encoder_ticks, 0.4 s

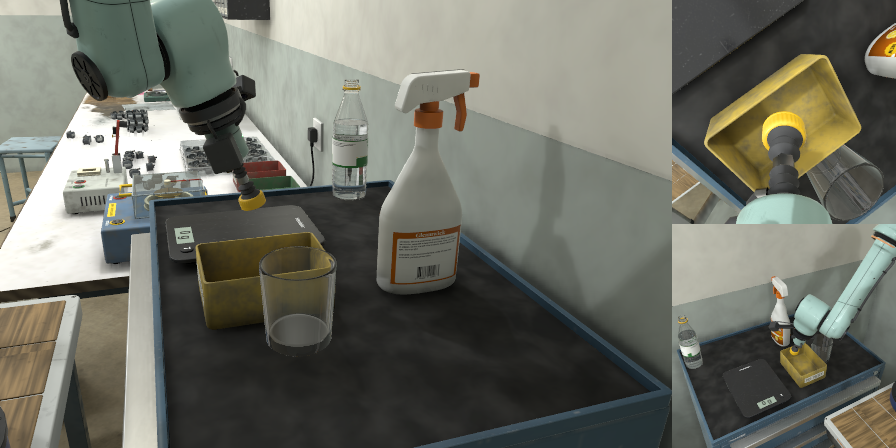R joints 3 18 60 145 -72 32 46, 573 215 121, 34 4 -94, 90 -31 31, 0. Camera 473 -430 347, 29 88 -37, 95 -30 1
2082,2253,2731,3695,1234,2412,2574,0

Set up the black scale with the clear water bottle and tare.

2098,2292,2688,3712,1268,2395,2617,0
